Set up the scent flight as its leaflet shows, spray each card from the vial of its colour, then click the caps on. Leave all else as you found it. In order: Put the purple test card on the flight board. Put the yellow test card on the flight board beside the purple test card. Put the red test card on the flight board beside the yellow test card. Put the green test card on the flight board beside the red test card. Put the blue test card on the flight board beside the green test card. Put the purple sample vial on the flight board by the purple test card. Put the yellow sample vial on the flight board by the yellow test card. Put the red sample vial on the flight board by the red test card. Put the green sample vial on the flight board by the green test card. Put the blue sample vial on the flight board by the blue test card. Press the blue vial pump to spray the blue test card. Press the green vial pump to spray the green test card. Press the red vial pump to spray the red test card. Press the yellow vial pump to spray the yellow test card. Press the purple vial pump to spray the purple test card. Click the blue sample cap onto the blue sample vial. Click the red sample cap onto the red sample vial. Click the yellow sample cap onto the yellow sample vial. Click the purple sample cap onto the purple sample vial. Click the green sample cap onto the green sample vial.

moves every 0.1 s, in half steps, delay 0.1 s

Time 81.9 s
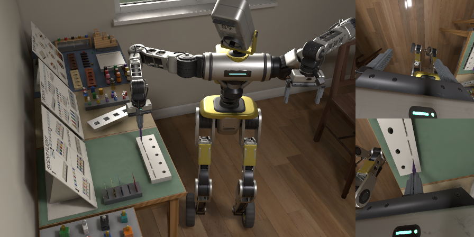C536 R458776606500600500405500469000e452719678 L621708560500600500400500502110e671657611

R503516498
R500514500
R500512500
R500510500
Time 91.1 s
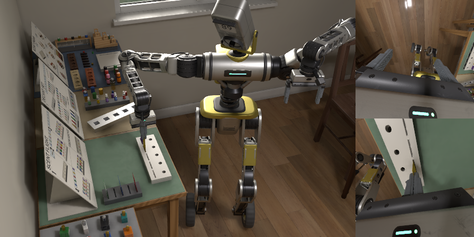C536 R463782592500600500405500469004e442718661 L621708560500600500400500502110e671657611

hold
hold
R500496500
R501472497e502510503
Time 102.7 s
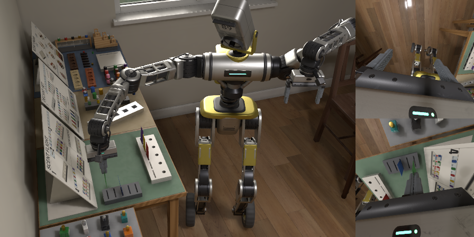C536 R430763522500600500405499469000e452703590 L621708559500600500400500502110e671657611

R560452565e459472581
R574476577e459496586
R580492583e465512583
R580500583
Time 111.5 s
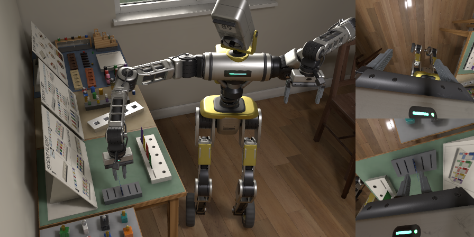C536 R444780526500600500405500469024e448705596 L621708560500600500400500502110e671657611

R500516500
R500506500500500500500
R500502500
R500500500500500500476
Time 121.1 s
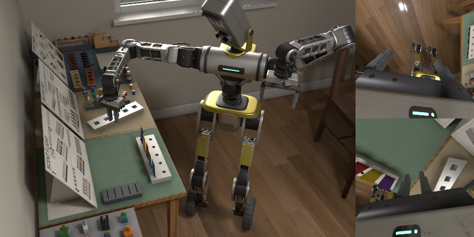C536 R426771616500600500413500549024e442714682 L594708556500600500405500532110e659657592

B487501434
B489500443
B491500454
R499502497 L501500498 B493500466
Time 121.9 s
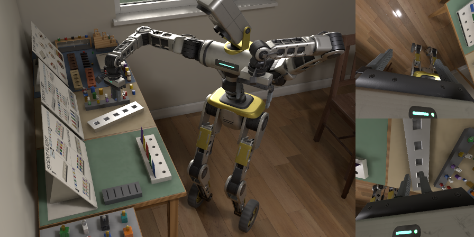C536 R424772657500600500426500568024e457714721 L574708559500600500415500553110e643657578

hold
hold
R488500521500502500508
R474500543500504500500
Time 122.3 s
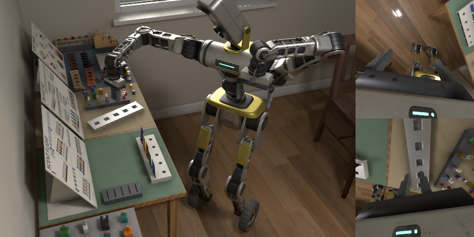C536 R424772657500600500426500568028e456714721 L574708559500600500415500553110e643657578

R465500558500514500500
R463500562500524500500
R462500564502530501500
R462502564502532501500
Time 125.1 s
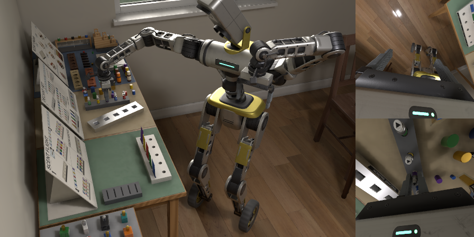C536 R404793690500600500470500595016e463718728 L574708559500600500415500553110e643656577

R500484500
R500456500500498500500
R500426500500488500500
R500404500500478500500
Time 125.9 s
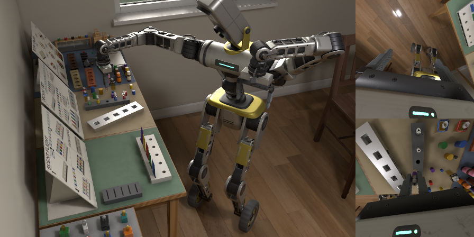C536 R407767686499600499449500586016e465719730 L574708559500600500415500553110e643657578

R565482417500468500500
R568494412500468500500
R571500411501468498500
R570502413499468497500e476490473
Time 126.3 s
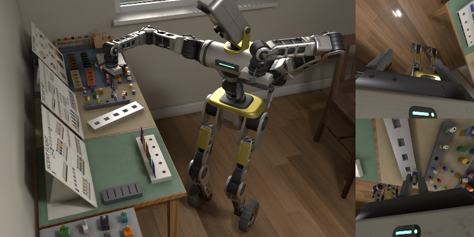C536 R421763669499600500430499571016e463717728 L574708559500600500415500553110e643657578

R570500413498468499500e471488465
R568498412498470499500e467482456
R570500413500470500500
R568500412498468499500
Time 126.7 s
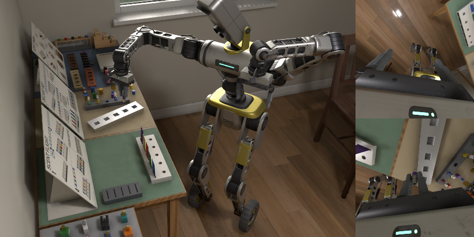C536 R436763650500600500416500554016e457713721 L574708559500600500415500553110e643657578

R570500413498468499500
R570500413499468497500
R568500412500468500500e468464411
R568502412500468500500e472464406
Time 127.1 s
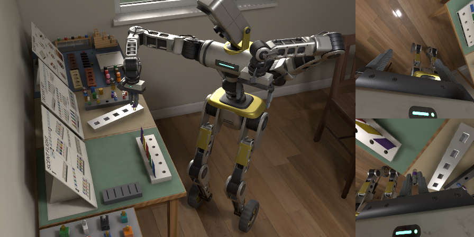C536 R452764629500600500404500529016e447705701 L574708559500600500415500553110e643657578

R567508414498470499500e480472401
R568520416498470499500e487480396
R554544432498468499500e494492409
R534574455500468500500
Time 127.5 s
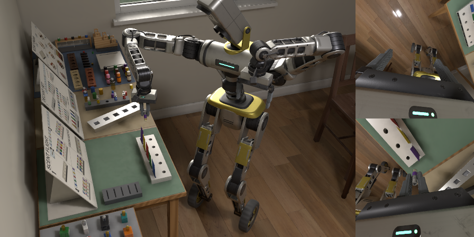C536 R465766614500600500400500509016e444701684 L574708559500600500415500553110e643657578

R517586478498472499500
R507578492498478499500
R500556500500486500500
R497532501
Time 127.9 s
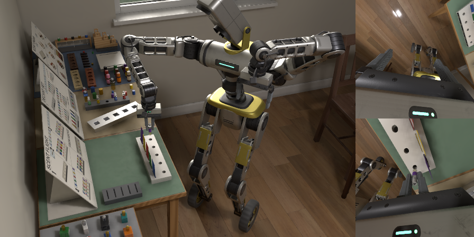C536 R469783609500600500400500491016e444705673 L574708559500600500415500553110e643657578

R497514501
R499506502
hold
hold
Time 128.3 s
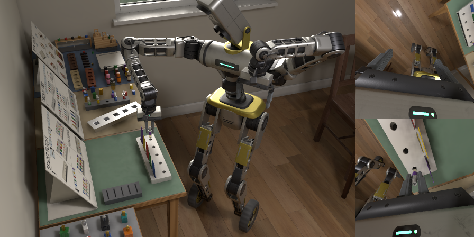C536 R468786609500600500401500489016e444707672 L574708559500600500415500553110e643657578

hold
hold
R500506500
R501512498
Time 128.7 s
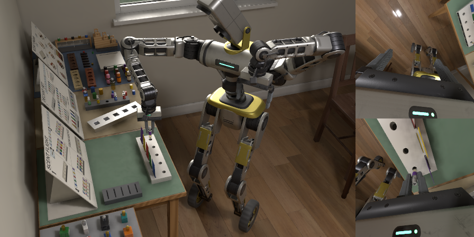C536 R468786609500600500401500489016e444707672 L574708559500600500415500553110e643657578

R503516499
R502514501
R500514500
R500512500
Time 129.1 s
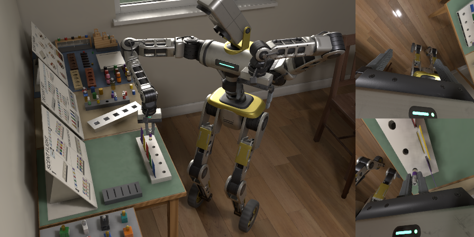C536 R469789609500600500401500489016e444708672 L574708559500600500415500553110e643657578

hold
hold
hold
R500512500
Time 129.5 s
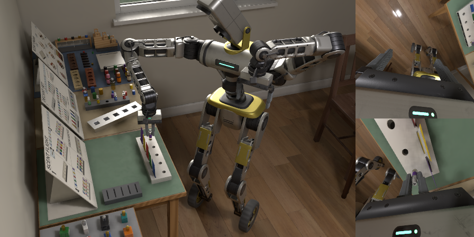C536 R469790609500600500401500489016e444708671 L574708559500600500415500553110e643657578

R497522501500500500516
R497518501
hold
hold
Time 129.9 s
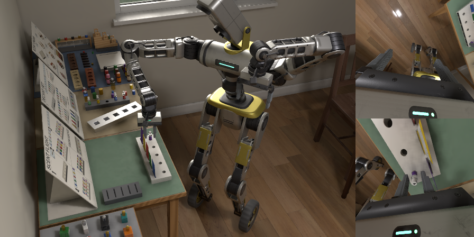C536 R468793609500600500401500489032e444710671 L574708559500600500415500553110e643657578

R501496498
R500472500
R499442502498504499500
R492418507500510500500e498464531
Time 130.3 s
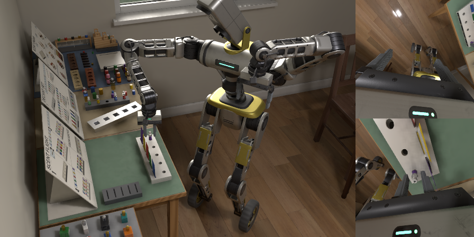C536 R468789609500600500401500489032e444709671 L574708559500600500415500553110e643657578

R481412517500516500500e501466539
R461430540500520500500e502482565
R440456562500520500500e505498592
R427480576500520500500e511512598
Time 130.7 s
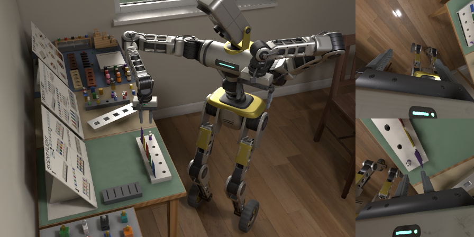C536 R462773615500600499400500502032e444703681 L574708559500600500415500553110e643657578

R426492578503520499500
R425498577503520499500
R423500576502520501500
R425500577499520502500
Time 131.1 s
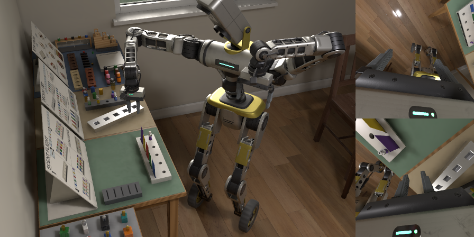C536 R446772632500600500401501516032e447706701 L574708559500600500415500553110e643656578

R424500579500520500500
R425502577502520501500
R425502577502520501500
R425500577502520501500e525518537
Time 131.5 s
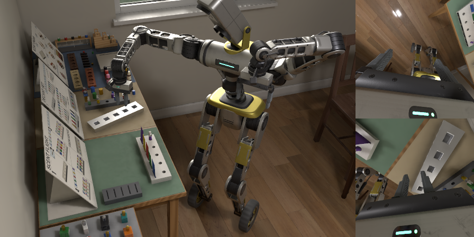C536 R430772648500600499405500531032e453711715 L574708559500600500415500553110e643657577

R425500577500520500500e521518528
R425500577500518500500e517514523
R425500577502518501500e514508517
R426502578502520501500
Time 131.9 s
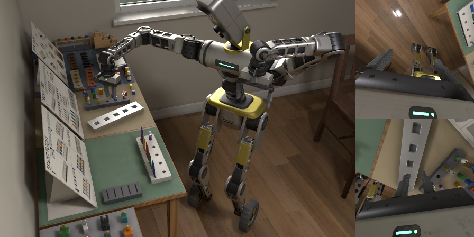C536 R414772665500600499410501544032e457714722 L574708559500600500415500553110e643657578

R426504575502520501500
R426514575501520503500
R431526569501520503500
R449538549500516500500
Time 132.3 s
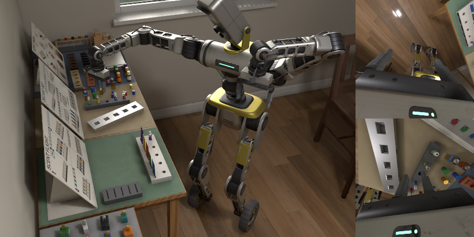C536 R398774681500600500418500557032e458714723 L574708559500600500415500553110e643657578

R470544529500510500500
R486534513501506503500
R495518504
hold
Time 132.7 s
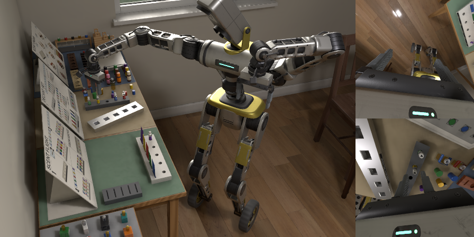C536 R393781687500600500422500563032e456713720 L574708559500600500415500553110e643657578

R501502498
hold
hold
R500516500
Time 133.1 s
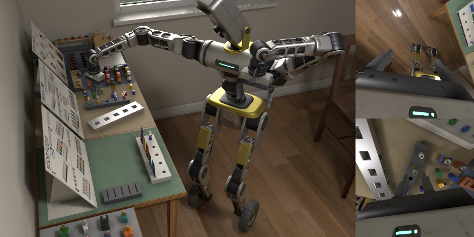C536 R393782687499600500422500563032e456713720 L574708559500600500415500553110e643657578

R501534498501500498500
R501548498
R500550500
R500538500
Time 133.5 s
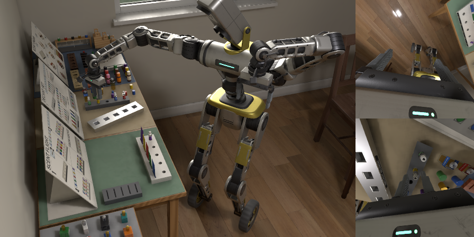C536 R393789687500600500422500563032e454713718 L574708559500600500415500553110e643657578

R500520500
R500508500
hold
hold
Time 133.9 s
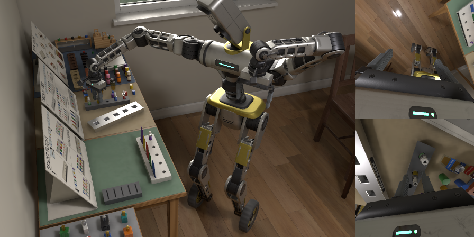C536 R393793687500600500422500563032e453712716 L574708559500600500415500553110e643657578

R500500500500500500468
hold
hold
hold
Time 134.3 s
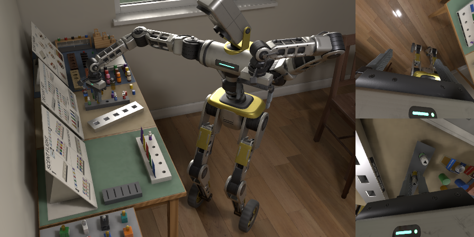C536 R393793687500600500422500563016e453712716 L574708559500600500415500553110e643657578

R500496500
R500472500500498500500
R498442499500494500500
R500416500500482500500
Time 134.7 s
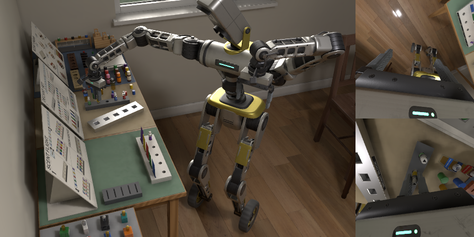C536 R393789687500600500421500562015e454712717 L574708559500600500415500553110e643657578

R504402497500472500500
R516404484500468500500
R529416466501468498500
R548442444501468498500
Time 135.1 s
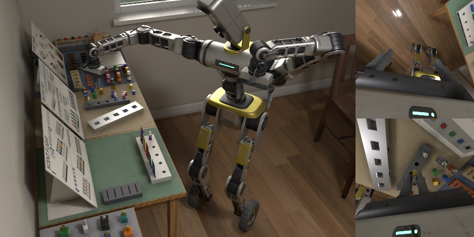C536 R395770684499600500411500545015e457713721 L574708559500600500415500553110e643657578

R561468429500466500500
R569488422500466500500
R573496419499468497500
R573500419499468497500
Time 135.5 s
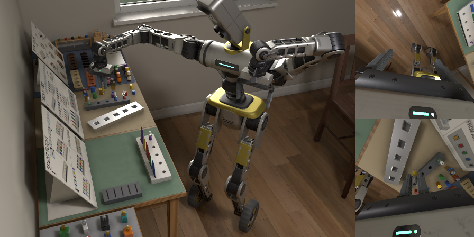C536 R410763667499600500402499519015e457712722 L574708559500600500415500553110e643657578

R571500418498468499500
R571502418498468499500
R570502420501468498500
R570500420501468498500
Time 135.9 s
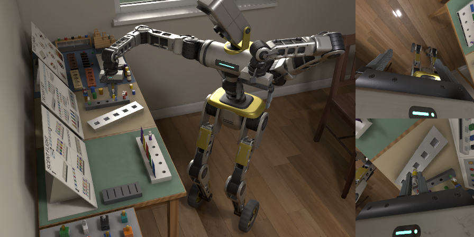C536 R423763652500600500400500499015e455711718 L574708559500600500415500553110e643657578

R571500418498468499500
R571500418498466499500e475482447 Le500500500
R570500420500466500500
R567498421500468500500
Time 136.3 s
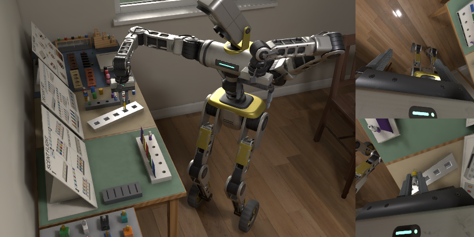C536 R438763635500600500403500474015e449708708 L574708559500600500415500553110e643657578

R572502421498468499500
R570500420498468499500
R570500420500468500500
R571500418500468500500e492480404
